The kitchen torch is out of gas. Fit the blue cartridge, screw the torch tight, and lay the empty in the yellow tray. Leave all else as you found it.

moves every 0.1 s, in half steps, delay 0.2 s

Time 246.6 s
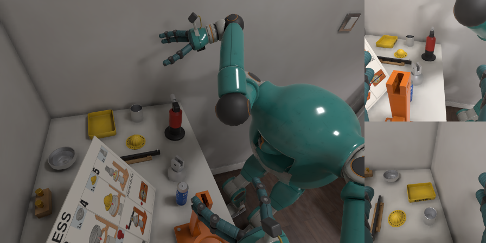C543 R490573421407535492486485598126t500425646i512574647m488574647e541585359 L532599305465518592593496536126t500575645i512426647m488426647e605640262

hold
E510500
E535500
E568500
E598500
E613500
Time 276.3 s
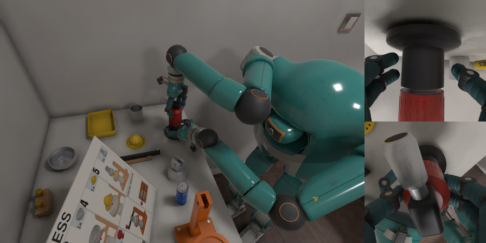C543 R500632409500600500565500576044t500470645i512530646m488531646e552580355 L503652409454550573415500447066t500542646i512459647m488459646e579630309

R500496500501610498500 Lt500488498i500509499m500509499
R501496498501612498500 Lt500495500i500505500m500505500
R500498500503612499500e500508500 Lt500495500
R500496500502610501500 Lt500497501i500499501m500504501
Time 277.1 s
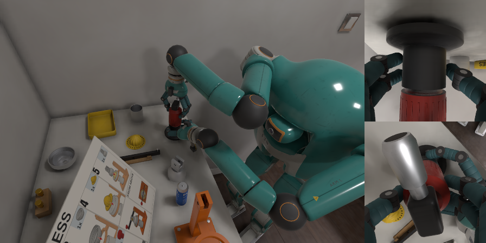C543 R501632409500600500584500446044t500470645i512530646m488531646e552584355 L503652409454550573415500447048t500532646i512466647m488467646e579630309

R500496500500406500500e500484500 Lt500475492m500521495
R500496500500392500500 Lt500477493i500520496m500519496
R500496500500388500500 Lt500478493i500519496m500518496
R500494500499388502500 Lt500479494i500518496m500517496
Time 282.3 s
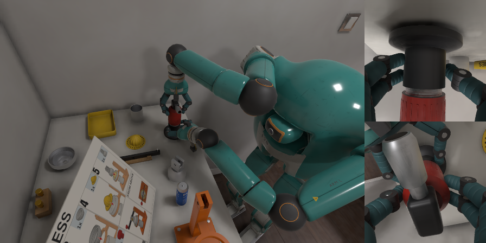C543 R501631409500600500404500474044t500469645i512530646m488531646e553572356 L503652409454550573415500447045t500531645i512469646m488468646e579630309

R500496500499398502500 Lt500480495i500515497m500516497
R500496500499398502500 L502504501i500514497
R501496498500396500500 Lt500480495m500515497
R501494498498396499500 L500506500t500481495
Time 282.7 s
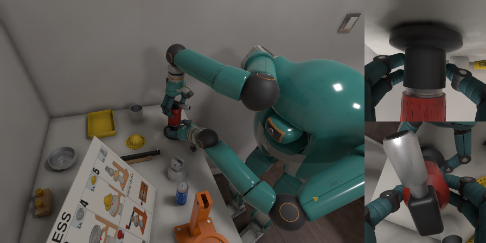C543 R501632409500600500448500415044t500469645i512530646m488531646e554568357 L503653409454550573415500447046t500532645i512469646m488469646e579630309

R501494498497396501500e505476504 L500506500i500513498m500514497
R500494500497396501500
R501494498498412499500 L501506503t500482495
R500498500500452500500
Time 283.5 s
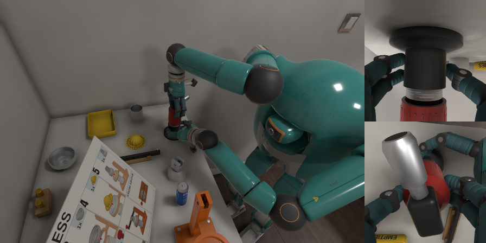C543 R500631409500600500542500409044t500469645i512530646m488531646e554564358 L503653408454549574415500447046t500532645i512469646m488469646e579630309

R500496500 Li500512498
R500488500500502500500
R499478502
R499464502500504500500
R497452503498506499500 Lt500489498i500507499m500508499
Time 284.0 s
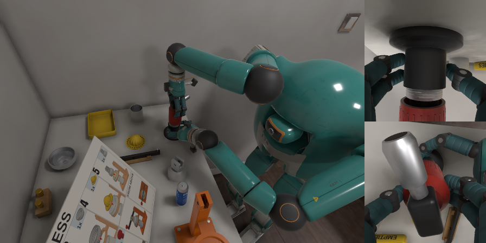C543 R501629409500600500541500409044t500469645i512530646m488531646e555563358 L503653408454549574415500447046t500532645i512469646m488469646e579630309

R492442504498506499500 Lt500498500i500501500m500501500
R484440509500504500500e491462518 Lt500501500i500499500m500499500
R467446516500504500500 Lt500502500i500497500m500497500
R449456524 Lt500503500i500496500m500496500
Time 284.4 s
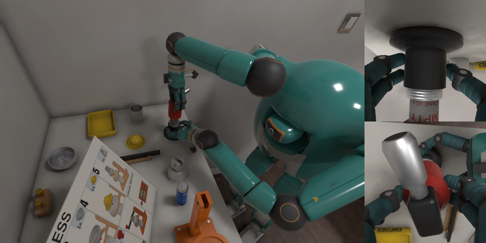C543 R499619409500600500538500407044t500469645i512530646m488531646e554556360 L503653409454549574415500447048t500533645i512469646m488468647e579630309

R426462533 Lt500503500i500496500m500496500
R415468535 L498494499498500499500
R420474533 L497484501493500495500
R437480528 L497472501486500491500i500498500
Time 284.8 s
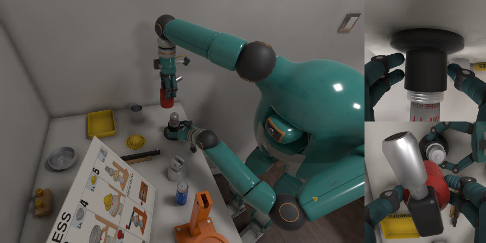C543 R487610415500600500537500407044t500469645i512530646m488531646e541551368 L503654409454550573415500447055t500537645i512465646m488464647e579630309

R455486520 L497460503481500487500
R472492511 L496450505476500485500
R488496504 L498448506474500484500
L498454506478500485500t500493500i500507500m500507500
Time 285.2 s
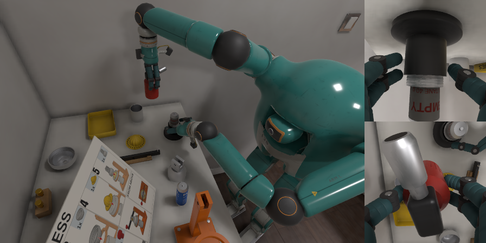C543 R474606420501600500537499407044t500469645i512530646m488531646e533550375 L502648409458561567415500447057t500537645i512464646m488464646e572619312

L499470502485500488500t500488500i500512500m500512500
R500500500500498500500 L501482503492500493500t500488500i500512500m500512500
L500492500t500489500i500512500m500512500
L500498500498500499500t500494498i500504499m500505499
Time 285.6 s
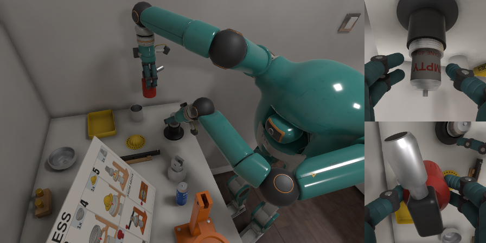C543 R473606420500600499537499407044t500469645i512530646m488531646e532550375 L502640410464574557415500447042t500530645i512470646m488471647e567609317

R503498499 L500500500t500485495i500510497m500511497
Lt500477490i500516494m500516494
Lt500476490i500518494m500517494
Lt500476490i500518494m500517494
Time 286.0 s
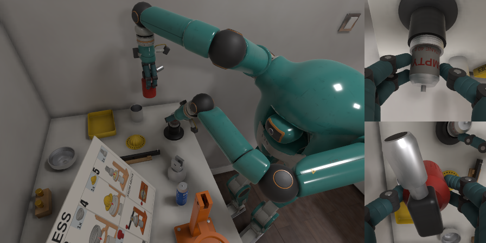C543 R473606420500600499537499407044t500469645i512530646m488531646e532550375 L502640410465575556415500447029t500524645i512477646m488478646e567608317

L502496501t500475489i500520493m500519493
L502490501
L500476500
L500460500
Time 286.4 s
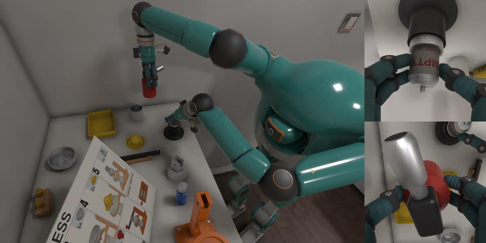C543 R474606420500600499537499407044t500469645i512530646m488531646e532550375 L502639410465575556415500447028t500522644i512477646m488478646e567608317

L500448500
L501440498
L500438494
L498444482503496499500
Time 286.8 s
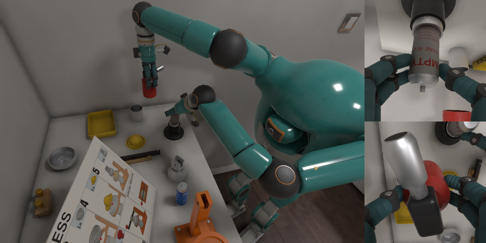C543 R474606420500600499537499407044t500469645i512530646m488531646e532550375 L502629410465575556415500447028t500522644i512477646m488478646e566602317

L496460464504490495500
L494480440505484491500
L489498419505478487500
L482508404505466485500
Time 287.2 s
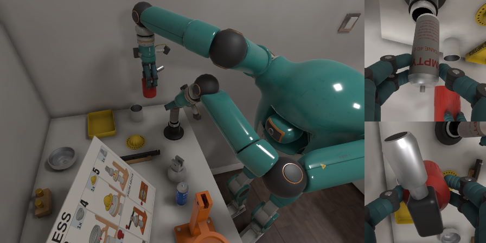C543 R474606420500600499537499407044t500469645i512530646m488531646e532550375 L502620402463574556419504441028t500522644i512477646m488478646e566598312

L474508401504456484500
L467508405502448484500
L462508416498442487500
L463514427495436492500
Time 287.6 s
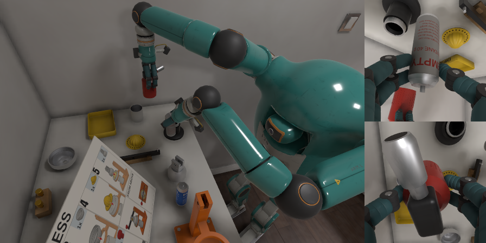C543 R474606420500600499537499407044t500469645i512530646m488531646e532550375 L496621382457578546442514420028t500522644i512477646m488478646e570598302

L465522438491434497500t500476490
L469532450486434503500
L471540462484436509500
L475544470484440513500
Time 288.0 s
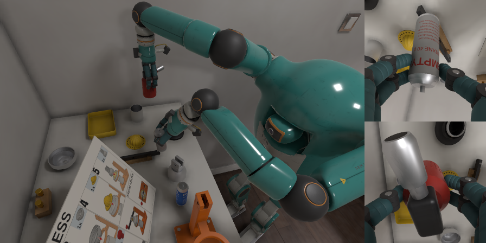C543 R474606420500600499537499407044t500469645i512530646m488531646e532550375 L488626367444581517485510402028t500522644i512477646m488478646e569596303

L479548475486448514500
L485550482490462511500
L491550488493474508500
L496540494e496514516
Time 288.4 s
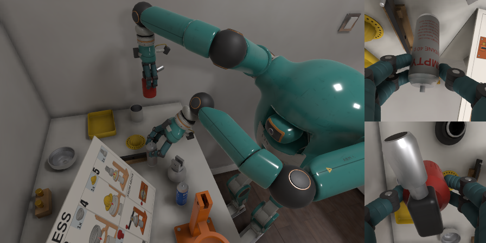C543 R474606420500600500537499407044t500469645i512530646m488531646e532550375 L483636361436575486522501402028t500522644i512477646m488478646e567599311

L498530499499496502500t500485495i500512497m500512497
L500518500t500497500i500502500m500502500
L502510501t500501500i500499500m500499500
Lt500502500i500498500m500498500
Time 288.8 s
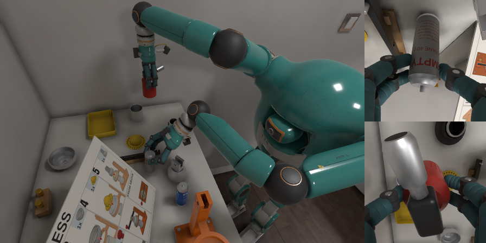C543 R474606420500600500537499407044t500469645i512530646m488531646e532550375 L482643360435574481528500404029t500523645i512477646m488478646e567602312

Lt500503499i500497499m500497499
Lt500506500i500494500m500493500
Lt500510500i500491500m500491500
Lt500508501i500493501
hold
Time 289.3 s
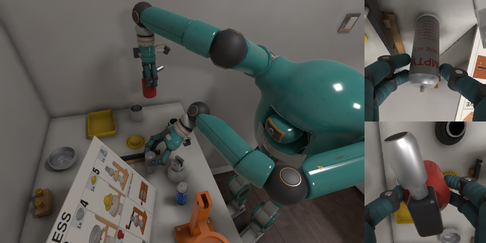C543 R474606420500600499537499407044t500469645i512530646m488531646e532550375 L482643360435574481528500404039t500528645i512472646m488473646e567602312

hold
hold
Rt500531488i500476492 L502498501
L506494502
L516482504
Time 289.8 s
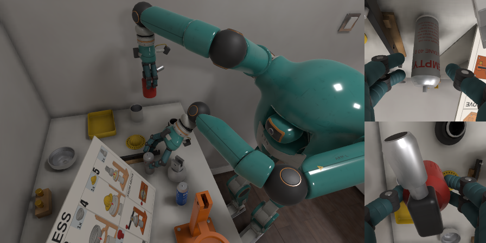C543 R474606420500600499537499407044t500469645i512530646m488531646e532550375 L482643360435574481528500404051t500535645i512467647m488467646e567602312

L526470505
L540456508
L552448504t500504500i500496500m500495500
L564448489t500506500i500494500m500494500
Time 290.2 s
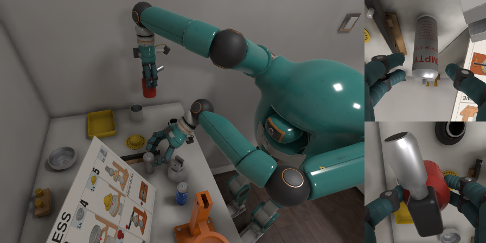C543 R474606420500600499537499407044t500470645i512530646m488531646e532550375 L487639361435574481527500404051t500535645i512467647m488467646e567599310

L570456472t500505500i500495500
L576468455501502498500e529486432
L581480442501504498500e540492421
L582494434501506498500e550502416
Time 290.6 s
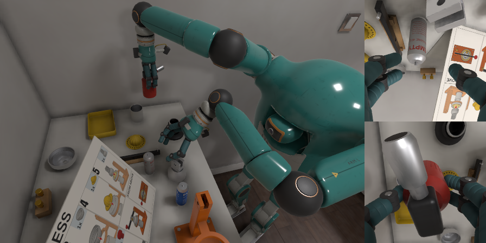C543 R474606420500600499537499407044t500470645i512530646m488531646e532550375 L501628358435574482527500404061t500539645i512462647m488462646e571596299

L582508432e557516419
L581518436498502499500e560526428
L573522446498502499500e558530440
L553520460
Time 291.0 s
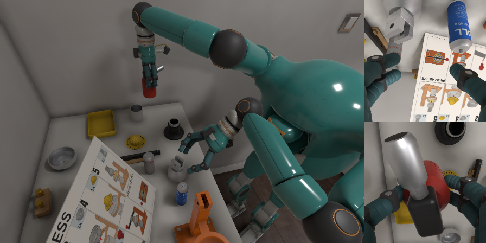C543 R474606420500600499537499407044t500470645i512530646m488531646e532550375 L518628344435574484524500403061t500540645i512461647m488461646e583599282

L535514474501500498500
L517506487
hold
hold
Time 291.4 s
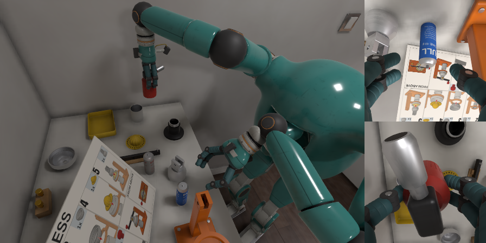C543 R474606420500600499537499407044t500470645i512530646m488531646e532550375 L529631336435574485523500403061t500540645i512461647m488461646e590602275

hold
L494504498t500495500i500505500m500505500
L486510497
L477520494t500495500i500505500
L469528493t500499500i500501500m500501500
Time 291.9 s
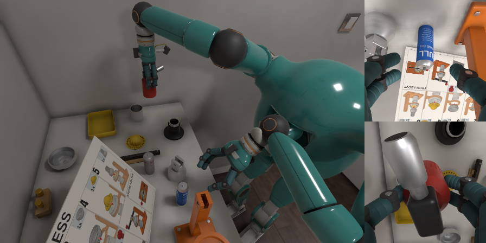C543 R474606420500600499537499407044t500470645i512530646m488531646e532550375 L528632336435575485523500403058t500538645i512463647m488463646e590603275

L461532490t500493499i500505499m500505500
L457534489t500498500i500502500m500502500
L459528489t500494499i500505499m500504500
L465524491t500501500i500500501m500500501
